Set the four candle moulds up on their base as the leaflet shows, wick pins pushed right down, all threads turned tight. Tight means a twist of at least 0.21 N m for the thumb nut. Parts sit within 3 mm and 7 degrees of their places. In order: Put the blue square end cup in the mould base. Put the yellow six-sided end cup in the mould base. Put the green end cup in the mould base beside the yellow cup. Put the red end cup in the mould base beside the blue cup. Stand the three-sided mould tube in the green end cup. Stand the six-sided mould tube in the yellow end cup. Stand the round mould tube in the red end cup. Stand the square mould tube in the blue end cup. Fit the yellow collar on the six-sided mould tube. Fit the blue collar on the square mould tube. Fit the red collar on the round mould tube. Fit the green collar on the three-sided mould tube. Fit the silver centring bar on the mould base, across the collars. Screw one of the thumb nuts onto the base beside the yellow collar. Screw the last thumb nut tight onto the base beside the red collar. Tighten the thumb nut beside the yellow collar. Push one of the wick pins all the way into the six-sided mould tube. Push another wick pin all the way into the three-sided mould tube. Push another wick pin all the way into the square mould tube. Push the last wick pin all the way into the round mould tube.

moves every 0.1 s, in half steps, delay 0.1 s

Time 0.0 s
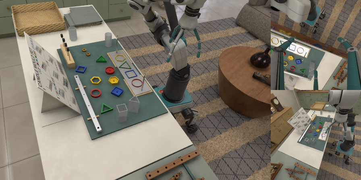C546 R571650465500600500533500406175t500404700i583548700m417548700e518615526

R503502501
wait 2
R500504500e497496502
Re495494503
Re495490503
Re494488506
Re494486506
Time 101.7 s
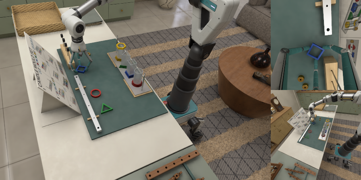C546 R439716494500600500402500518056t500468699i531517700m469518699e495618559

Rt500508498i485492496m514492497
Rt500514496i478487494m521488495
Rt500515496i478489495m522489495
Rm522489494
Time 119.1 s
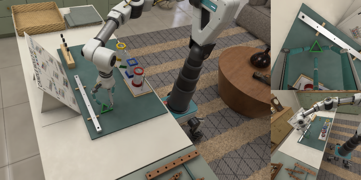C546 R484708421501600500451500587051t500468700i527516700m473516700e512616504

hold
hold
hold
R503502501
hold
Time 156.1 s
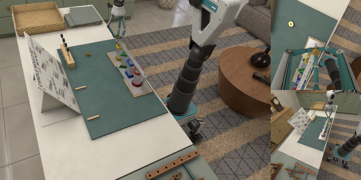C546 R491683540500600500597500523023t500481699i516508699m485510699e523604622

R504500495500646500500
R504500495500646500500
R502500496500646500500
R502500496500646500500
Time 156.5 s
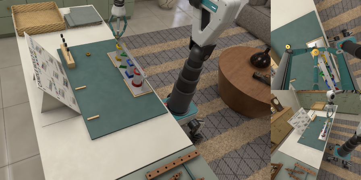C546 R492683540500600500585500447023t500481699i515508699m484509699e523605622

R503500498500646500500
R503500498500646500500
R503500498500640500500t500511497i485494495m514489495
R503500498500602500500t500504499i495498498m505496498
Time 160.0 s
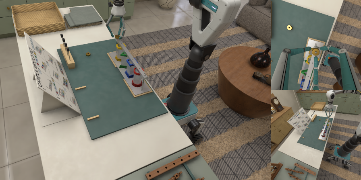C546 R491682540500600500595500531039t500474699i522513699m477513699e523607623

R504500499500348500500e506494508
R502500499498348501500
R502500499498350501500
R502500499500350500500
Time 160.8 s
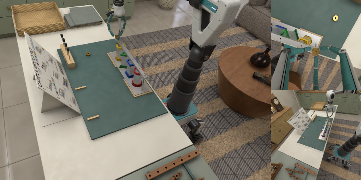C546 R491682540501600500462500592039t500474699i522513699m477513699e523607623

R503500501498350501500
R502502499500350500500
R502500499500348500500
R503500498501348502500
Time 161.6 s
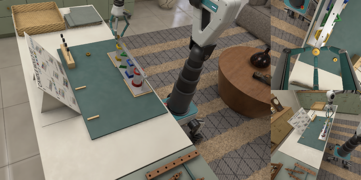C546 R491682540500600500411500455039t500474699i522513699m477513699e523606622

hold
hold
Rt500502500i498499500m502499500
Rt500504500i496498500m504498500
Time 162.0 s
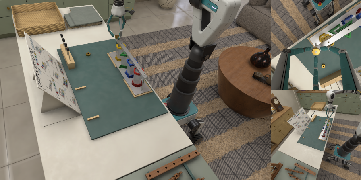C546 R491682540500600500440500420039t500474699i522513699m477513699e523607623

R504502499m504498500
Rt500504500i496498500m504498500
Rt500504500i496498500m504498500
Rt500504500m504498500
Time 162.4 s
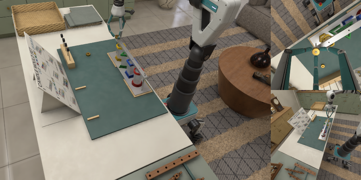C546 R491682540500600500440500420030t500478699i519511699m482511699e523607623

Rt500504500i501500500m504497500
Rt500502500i496498499m504498499
Rt500508498i488493496m511493496
Rt500510496i483490494m515491494
Rt500510496i485491494
Ri486491495
Rm514492495
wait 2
R502500499500542500500
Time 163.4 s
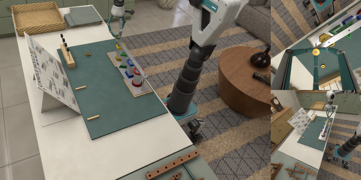C546 R491683540500600500440500420024t500482698i516510699m484509699e523607623

R502500499500586500500
R502500499500622500500
R503500498500636500500e504494507
R503500498500642500500
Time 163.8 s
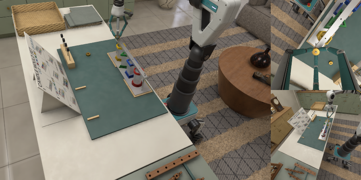C546 R491683540500600500412500453024t500481698i517509699m485509699e523607623

R503500498500644500500
R503500498500644500500
R502500499500644500500
R502500499500644500500
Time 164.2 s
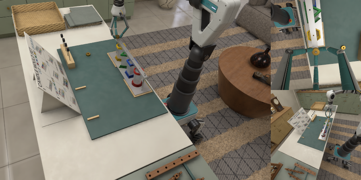C546 R491683540500600500404500529024t500481698i517509699m485509699e523606623

R502500499500644500500
R502500499500644500500e504496502
R502500499500644500500
R502500499500644500500
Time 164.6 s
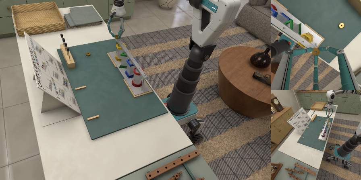C546 R491683540500600500453500588024t500481699i517509699m485509699e523607623

R502500499500644500500
R502500499500644500500t500512497i483492494m515491494
R502500499500644500500t500514496i481491493m517489493e503494501
R502500499502644499500t500515495i479489492m519488492
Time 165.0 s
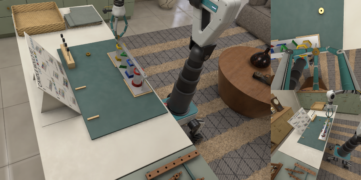C546 R491683540500600499529500596024t500481699i516509699m485509699e523607623

R502500499502644499500m520488492
R502500499500644500500i480488492
R503500501500644500500t500509498i487492496m514492495
R503500501501644502500i486491495
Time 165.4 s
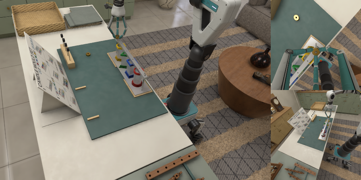C546 R491683540501600500588500547023t500482698i516510699m485509699e523607623

R503500501500642500500t500511497i484490494m516491494
R503500501500642500500t500513496i482490493m518489493e504492507
R503500501500644500500t500515495i480488492m520488492
R503500501500644500500
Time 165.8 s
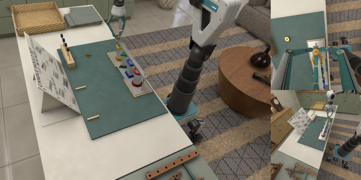C546 R491683540500600499596500471024t500482699i516510699m485509699e523607623

R503500501502644499500
R503500501500644500500
R503500501500644500500
R504500499500644500500
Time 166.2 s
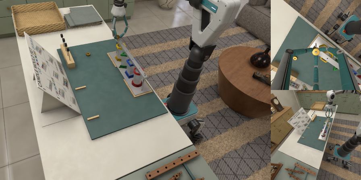C546 R491683540500600500547500412023t500482698i516510699m485509699e523607623

R504500499500636500500t500511497i484491494m515490494
R504500499500600500500t500504499i495497498m505497498
R504500499500558500500t500499500i501500500m499500500
Rt500499500i501501500m499501500
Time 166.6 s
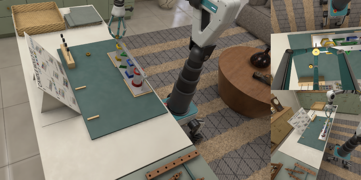C546 R491683540500600500482500402025t500482699i517510699m485510699e523607623

R503500498t500498500i501501500m498500500
Rt500498500i501501500m498500500
Rt500495500i504502500m494502500
Rt500495500i504502500
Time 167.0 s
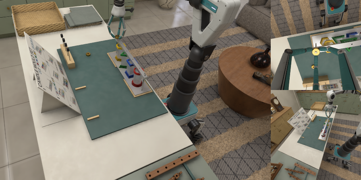C546 R491683540500600500475500403030t500479699i519511699m482511699e523607623

hold
Rt500498501
hold
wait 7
R503500501500456500500e505492504
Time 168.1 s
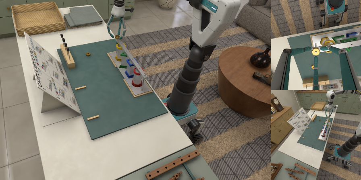C546 R491683540500600500476500403040t500474700i522513699m477513700e523607623

R503500501500412500500
R502500499500378500500
R502502499500364500500
R502502499500360500500
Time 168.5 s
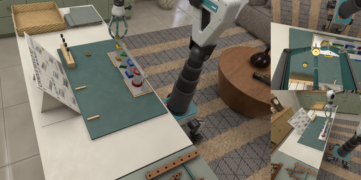C546 R491683540500600500520500402040t500474700i522513699m477513700e523607623

R502500499501358502500
R503500498501358502500
R503500498501356502500e503494505
R503500498500356500500
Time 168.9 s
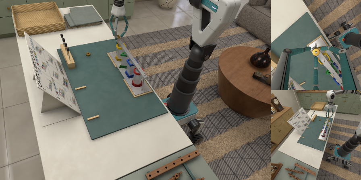C546 R491683540500600500583500444040t500474700i522513699m477513700e523607623

R503500501500356500500
R503500501500356500500
R503502501500358500500
R502502499500358500500
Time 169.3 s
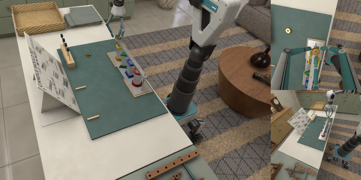C546 R491683540500600500598500519040t500474700i522513699m477513700e523607623

R503502498500356500500e503494505
R503500498500356500500
R503500498498356501500
R502500499498356501500
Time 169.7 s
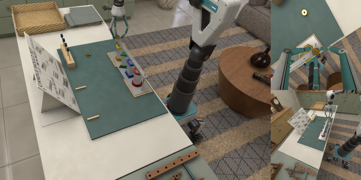C546 R491683540501600500556500583040t500474700i522513699m477513700e523607622

R503500501498356501500
R503500501500358500500
R504500499501358502500
R503502498501356502500e503492505
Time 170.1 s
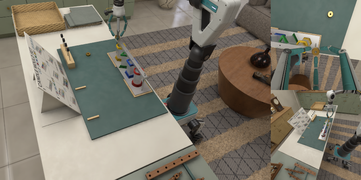C546 R491683540500600500481500598040t500474700i522513699m477513700e523607623

R503502498500356500500
R502500499500356500500
R502500499500356500500
R502500499500356500500
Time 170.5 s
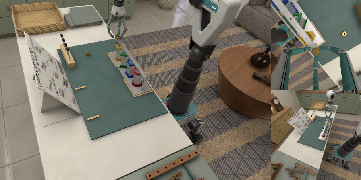C546 R491683540500600500417500556040t500474700i523513699m477513700e523606623

R503500501500358500500
R503500501500358500500
R502502499500358500500
R503502498500356500500e503492505
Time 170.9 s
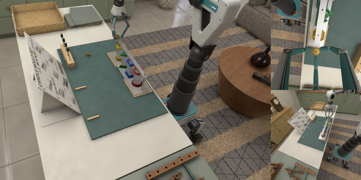C546 R491683540500600500402500481040t500474700i522513699m477513700e523607623

R503502498500364500500
R503500498500400500500
R503500498500442500500
hold
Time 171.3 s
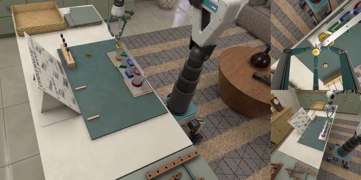C546 R491683540500600500435500424040t500474700i522513699m477513700e523606623

Rt500503500i498499500m503499500
Rt500506500i496498500m504497500
Rm504497500
Rt500506500i496498500m504497500
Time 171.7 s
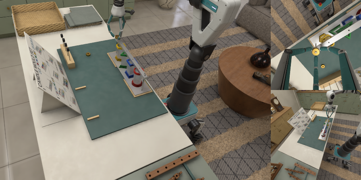C546 R491683540500600500440500420033t500478700i520512699m480511700e523606622

Rt500506500i496498500m504498500
Rt500506500i496498500m505498500
Rt500502499i499499499m502499499
Rt500508497i492495497m509495497
Rt500514495i484490494m517490494
Rt500518494i479488492m521488492
R502500499
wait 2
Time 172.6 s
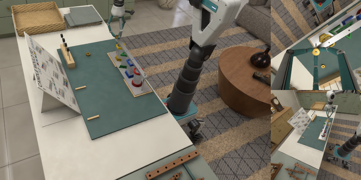C546 R491683540500600500440500420023t500483699i516509699m484509699e523606623

R502500499501544502500
R502500499501586502500
R502500499500622500500
R502500499500636500500i478491492m519488492
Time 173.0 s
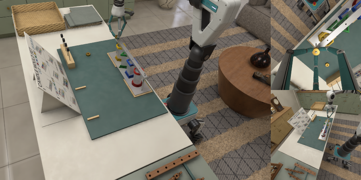C546 R491683540500600500421500438023t500483699i517508699m485509699e523606622

R502500499500642500500
R502500499500642500500
R502500499500644500500e505498504
R502500499500644500500
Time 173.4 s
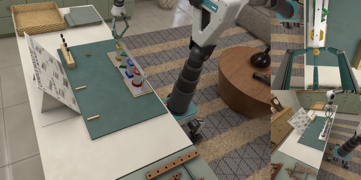C546 R491683540501600500400501510023t500483699i516509699m484509699e523607622

R502500499501644502500
R502500499501644502500
R503500501500644500500
R501500502500644500500e505496504
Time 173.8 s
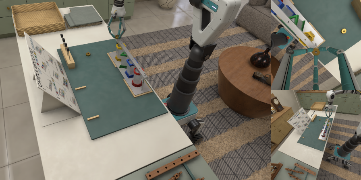C546 R491683540500600500437500578023t500483699i516509699m484509699e523607622

R501500502500644500500
R503500501500644500500
R503500501500644500500
R503500501500644500500
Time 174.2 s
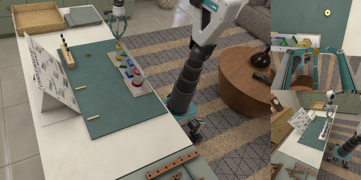C546 R491683540500600500510500599023t500483699i516509699m484509699e523607623

R503500501500644500500e503492505
R503500501500644500500
R503500501500644500500
R503500501502644499500
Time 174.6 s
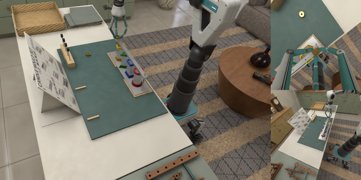C546 R491683540500600499578500563023t500483699i516509699m484509699e523606623

R504500499502644499500i480490492m521488491
R504500499502642499500
R504500499500642500500
R504500499500644500500
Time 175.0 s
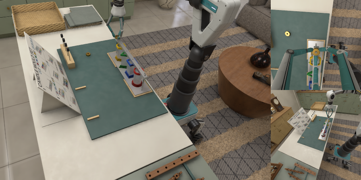C546 R491683540500600500599500490023t500483699i516509699m484509699e523607623

R504500499500644500500e504496502
R504500499500644500500
R503500498500644500500
R503500498500644500500
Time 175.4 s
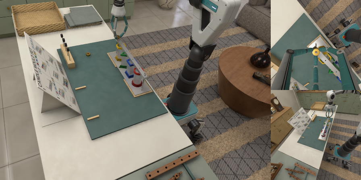C546 R491683540500600500563500422023t500483699i516510699m484509699e523607623

R503500498500644500500
R503500498500636500500t500512496i485492495m516491494
R503500498500600500500t500504499i495497499m505497499
R502500499500558500500t500499500i500501500m499500500
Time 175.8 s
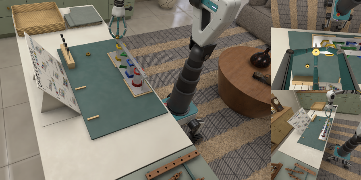C546 R491683540500600500492500400024t500483699i516509699m484509699e523607623

Rt500499500i501501500m499500500
Rt500499500i501501500m498501500
Rt500498500i501502500m498501500
Rt500494500i504503500m495503500
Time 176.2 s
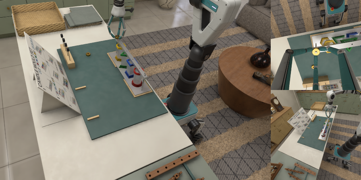C546 R491683540500600500475500403028t500480700i519510699m482510700e523608623

Rt500493500i505504500
Rt500495500i503502500
Ri501500500
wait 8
R503500498500486500500e502490503
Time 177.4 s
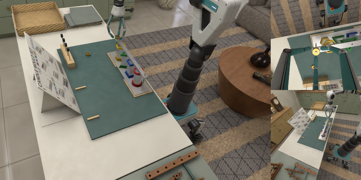C546 R491683540500600500475500403040t500473700i523513700m477513700e523608623

R503502498500468500500
R503500498500430500500
R503500498500394500500
R504500499500368500500
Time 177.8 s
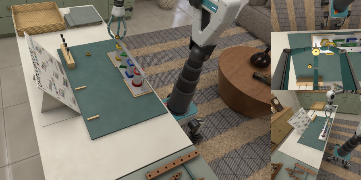C546 R491683540500600500497500400040t500473700i523513700m477513700e523607623

R504502499501356502500
R504502499501352502500
R503502498500350500500e504496507
R503500498500350500500
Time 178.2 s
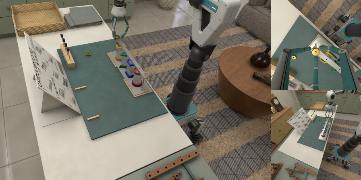C546 R491683540500600500568500427040t500473700i523513700m477513700e523607623

R502500499500350500500
R502500499500350500500
R502500499500350500500
R502500499500350500500
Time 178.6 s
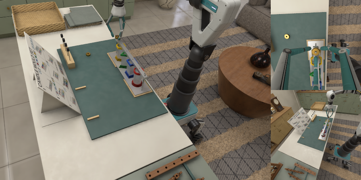C546 R491683540500600500600500500040t500473700i523513700m477513700e523607623

R504500499498350501500e507494507
R504502499498350501500
R504502499498350501500
R502502499500350500500
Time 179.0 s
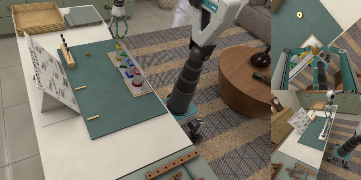C546 R492683540500600500568500573040t500473700i523513700m477513700e523607623

R502500499501348502500
R502500499501348502500
R503500498500350500500e503494505
R504500499500350500500
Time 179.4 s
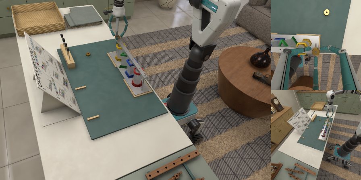C546 R491683540500600500492500600040t500473700i523513700m477513700e523607623

R502500499500350500500
R502502499500350500500
R502502499500350500500
R502502499500350500500
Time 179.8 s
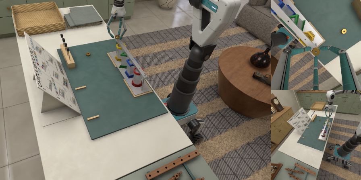C546 R491683540500600500422500563040t500473700i523513700m477513700e523607622

R504500499500350500500
R504500499500348500500e506494508
R504500499500348500500
R502500499500350500500
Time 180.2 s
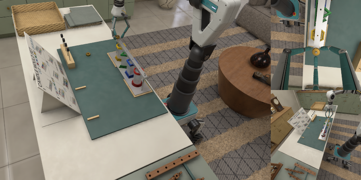C546 R492683540500600500401500485040t500473700i523513700m477513700e523607623

R502500499500358500500
R502500499500396500500
R502500499500438500500
hold
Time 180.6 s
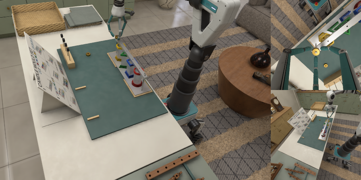C546 R491683540500600500434500425040t500473700i523513700m477513700e523607623

R503502498t500503500i497499500m503499500
Rt500505500i496498500m505498500
Rt500505500i496498500m505497500
Rt500505500i496497500m505497500
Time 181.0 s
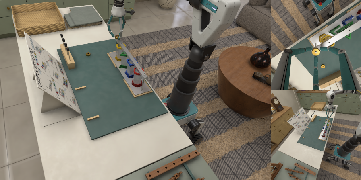C546 R491683540500600500440500420033t500477700i520512700m481511700e523607623

Rt500505500i496497500m505497500
Rt500505500i496497500m501500500
Rt500500499i495498500
Rt500506498i493496498m509494497
Rt500511496i487493495m516490494
Rt500513496i486492494m518489493
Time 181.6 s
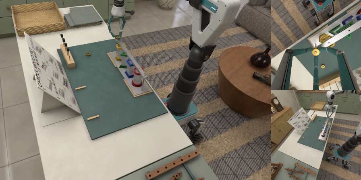C546 R491683540500600500440500420025t500481699i516509700m483510700e523607623

Rm516490494
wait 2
R503500501500544500500t500511497m516489494
R503500501500588500500
R503500501500622500500e505494504
